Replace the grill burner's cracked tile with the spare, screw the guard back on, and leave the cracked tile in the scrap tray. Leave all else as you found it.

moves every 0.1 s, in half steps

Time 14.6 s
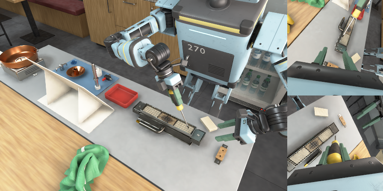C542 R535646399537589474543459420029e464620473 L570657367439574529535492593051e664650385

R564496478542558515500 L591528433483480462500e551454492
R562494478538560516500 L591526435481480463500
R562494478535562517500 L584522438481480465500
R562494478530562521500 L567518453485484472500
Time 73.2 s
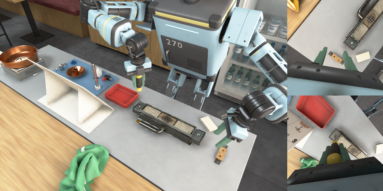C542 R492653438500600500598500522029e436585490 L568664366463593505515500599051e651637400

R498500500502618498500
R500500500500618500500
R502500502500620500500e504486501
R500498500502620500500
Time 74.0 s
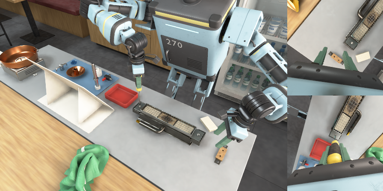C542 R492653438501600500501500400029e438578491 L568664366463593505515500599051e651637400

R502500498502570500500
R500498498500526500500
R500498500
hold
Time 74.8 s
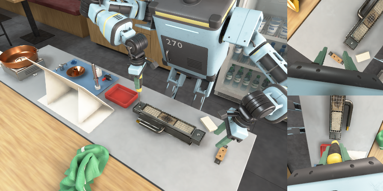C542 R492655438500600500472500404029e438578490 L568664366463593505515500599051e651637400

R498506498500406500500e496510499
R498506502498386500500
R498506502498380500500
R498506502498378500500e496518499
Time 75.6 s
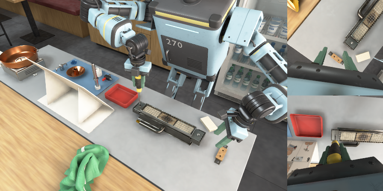C542 R492655437500600500598500481029e437584490 L568664366463593505515500599051e651637400

R500506502500378500500
R500506502500378500500e496512501
R497506504500380500500
R497506504500380500500e498512500
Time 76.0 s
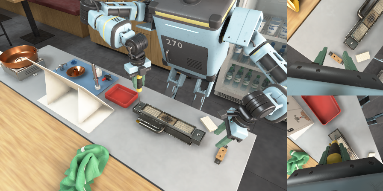C542 R492654437501600499577500564029e436586491 L568664366463593505515500599051e651637400

R502506500502380502500
R500506500502378502500e501510494
R497506504500378500500
R497506504500380500500e498510502
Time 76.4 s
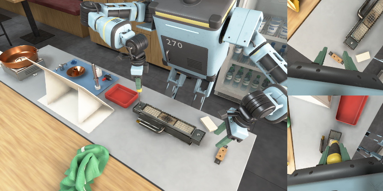C542 R492654437501600500499500600029e436589490 L568664366463593505515500599051e651637400

R499506504500380502500
R499506504500378502500e500508498
R499508504500378502500
R497508504500378502500
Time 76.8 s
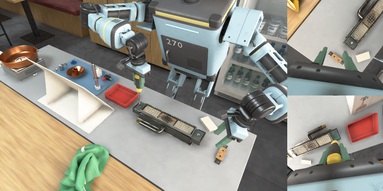C542 R493654438501600499422501562029e435590491 L568664366463593505515500599051e651637400

R496506499502386500500e501508496
R496500501502430500500
R500492502502480502500
R500492502502544502500
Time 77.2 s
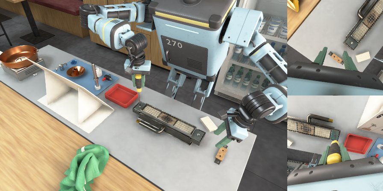C542 R492654438501600500401501515029e435591491 L568664366463593505515500599051e651637400

R498494502502592500500e502490500
R500500498502614500500
R500500498502618500500e505488497
R500500500502620500500
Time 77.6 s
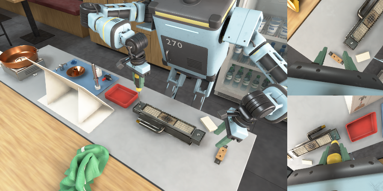C542 R492653438500600501439500579029e436589490 L568664366463593505515500599051e651637400

R500498502500620500500
R500500500502620500500e502488500
R500500498502620500500
R500498498502620500500e504484499
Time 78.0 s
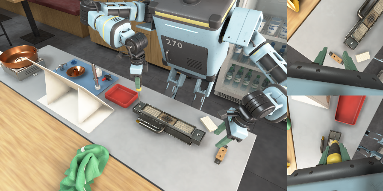C542 R492653438500600500524500597029e436587490 L568664366463593505515500599051e651637400

R500498500502620500500
R500500500502620500500
R500500502500620500500e504486501
R500500502500618500500
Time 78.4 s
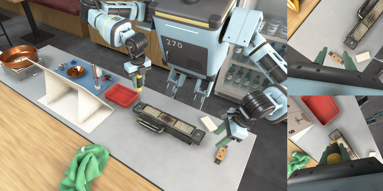C542 R492653438500600500590500543029e437584490 L568664366463593505515500599051e651637400

R500498498502620500500e504482501
R500500498502620500500
R500498500502620500500
R499500504500620498500e504486503
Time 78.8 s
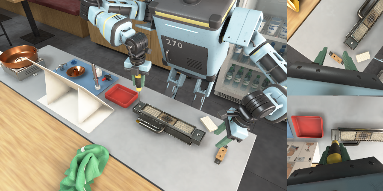C542 R492653438500600501590500457029e437581490 L568664366463593505515500599051e651637400

R500500500500618500500
R500500498502620500500e507480497
R502498498502620500500
R502498502500618500500e508478502
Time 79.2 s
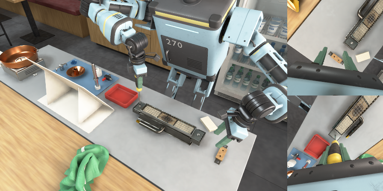C542 R492653438500600501524501403029e439577490 L568664366463593505515500599051e651637400

R500500502500612500500
R496508501500570498500
R500514500500518500500
R500512498500456500500
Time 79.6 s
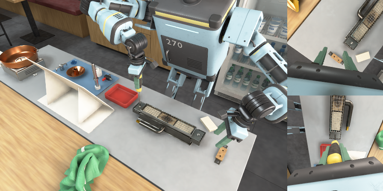C542 R492655438500600500473500404029e439576490 L568664366463593505515500599051e651637400

R500506498500406500500e496514497
R500506502498384500500
R500506502498378500500e494516501
R500506500500376500500
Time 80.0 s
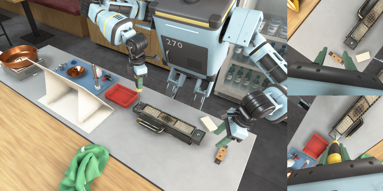C542 R492654438500600499547499412029e438578490 L568664366463593505515500599051e651637400

R500506500500378500500
R500506502500380500500e494518501
R500506502500378500500
R500506502500378500500e496514499
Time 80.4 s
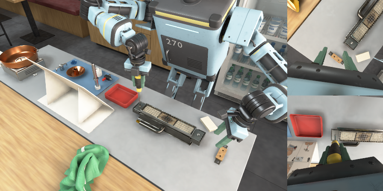C542 R492654438500600499598500480029e437582490 L568664366463593505515501599051e651637400

R498506502500376500500
R498506502500378500500
R499506504500380502500e498514498
R499506504500378502500
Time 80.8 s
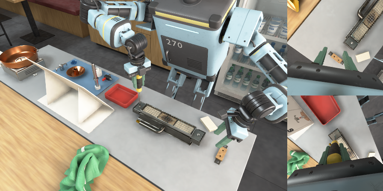C542 R492654437501600499577500564029e436585491 L568664366463593505515500599051e651637400

R500506500502378502500e501510494
R500506500502378502500
R497506504500378502500e501512496
R499506504500378502500
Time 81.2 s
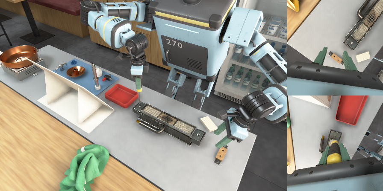C542 R493654437501600500499500600029e436587490 L568664366463593505515500599051e651637400

R497506504500378502500e498510500
R498506502500378502500
R498506502500378502500e498510500
R498506502500378502500
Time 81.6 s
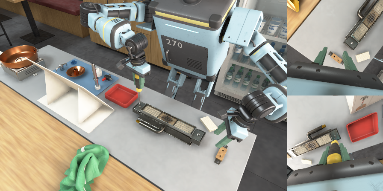C542 R493654438501600500422501563029e435589491 L568664366463593505515500599051e651637400

R498506502500384502500e500506498
R500506502500426502500
hold
R498506500502494500500
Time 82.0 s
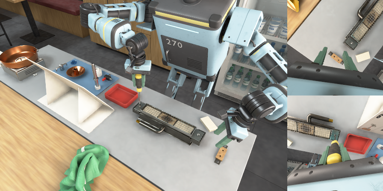C542 R493654438500600499401500513029e435590490 L568664366463593505515500599051e651637400

hold
hold
R498500502
R500492502500506502500
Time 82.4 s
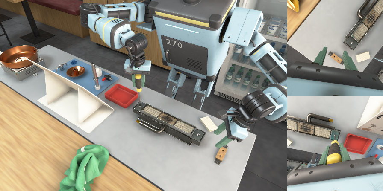C542 R492654438501600500401501513029e435590491 L568664366463593505515500599051e651637400

R500492500502548502500
R498494500502594500500e502488500
R500498498502614500500
R500498500502618500500
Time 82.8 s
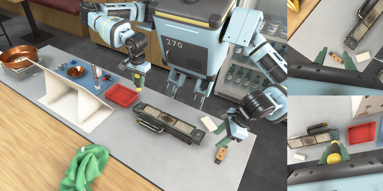C542 R492653438500600500424500565029e436588490 L568664366463593505515500599051e651637400

R500500500502618500500e502488500
R500500502500620500500
R500500498502620500500e504484499
R500500500502622500500
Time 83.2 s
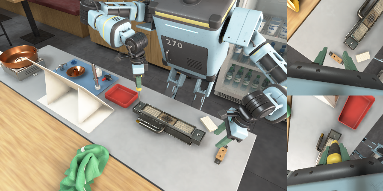C542 R492653438500600500502500600029e436586491 L568664366463593505515500599051e651637400

R500500500502618500500
R500498498502618500500e504486499
R498498498502620500500
R500500502500620500500
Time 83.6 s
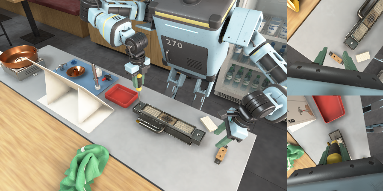C542 R492653437500600501578500562029e437583490 L568664366463593505515500599051e651637400

R502500502500620500500e501484504
R500498500502620500500
R500498498502622500500e506480499
R498500498502620498500
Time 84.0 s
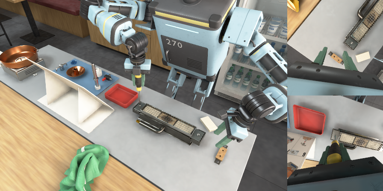C542 R492653438500600500598500478029e438580490 L568664366463593505515500599051e651637400

R500500502500620500500e504482501
R501500504500618500500
R502500500502618500500e508478500
R498500498502618498500
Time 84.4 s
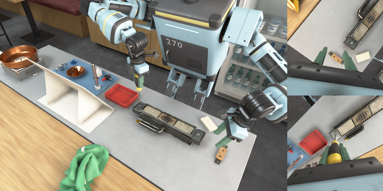C542 R492653438500600500545500411029e439576491 L568664366463593505515500599051e651637400

R500498500500620500500e510474502
R502500502500612500500
R502506500500572500500
R500512500500518500500
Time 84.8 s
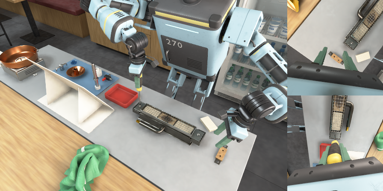C542 R492653438500600500472500404029e441572490 L568664366463593505515500599051e651637400

R498512500500454500500
R500506498500406500500e495518497
R500504498500384500500
R500504502498380500500e492522500
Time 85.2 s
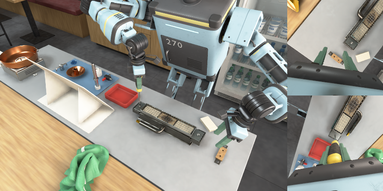C542 R492654438500600500526500404029e440575490 L568664366463593505515500599051e651637400

R498506502498378498500
R500506500500378500500e492520500
R500506500500378500500
R500506500500378500500e496518497
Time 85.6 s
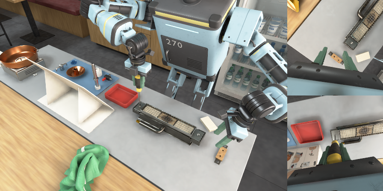C542 R492654438500600500591500459029e438579490 L568664366463593505515500599051e651637400

R500506502500378500500
R500506502500378500500e496514499
R498506502500378500500
R498506502500378500500
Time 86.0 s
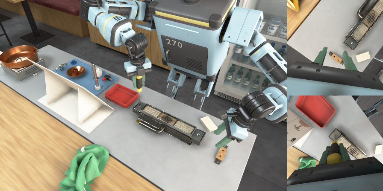C542 R492654437501600499589500545029e437582490 L568664366463593505515500599051e651637400

R499506504500378502500e498512498
R499506504500380502500
R499506504500378502500
R500506502502378502500e499516496
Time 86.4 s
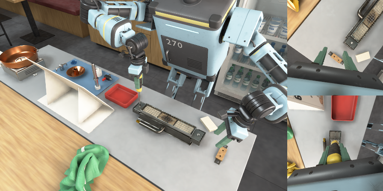C542 R493654438501600499522501598029e436586491 L568664366463593505515500599051e651637400

R500506502502376502500e501506496
R496506501500378500500
R496506501500380500500
R498506502500378502500e498514498
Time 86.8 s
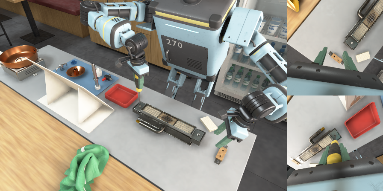C542 R492654438501600500438501578029e436588491 L568664366463593505515500599051e651637400

R498506502500378502500
R498506502500386502500e500506498
R496498501500428500500
R498492502500480500500
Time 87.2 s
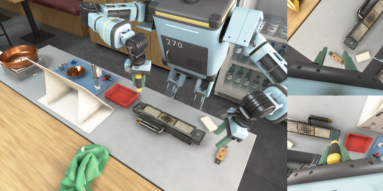C542 R492654438501600500401501515029e435589491 L568664366463593505515500599051e651637400

R500492500502544502500
R500494500502592502500e505486497
R500498500502614500500
R500498498502620500500e502488500
